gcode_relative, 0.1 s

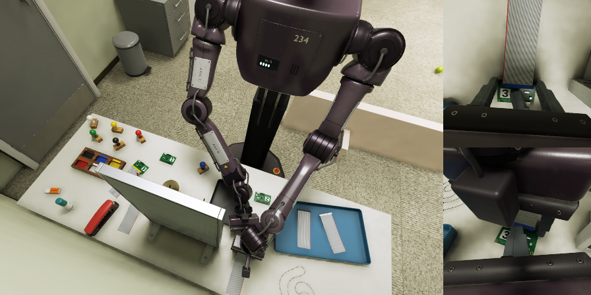R 558 89 798, 76 36 -54, 43 -90 0, 0. L 580 93 800, 11 0 -99, 3 -100 0, 66. Base. Camera 697 21 1741, -48 -16 -87, -35 94 2

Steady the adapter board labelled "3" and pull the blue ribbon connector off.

T2 G91 G1 X0.0 Y0.0 Z0.0 A0.0 B0.0 C0.0 S40.4
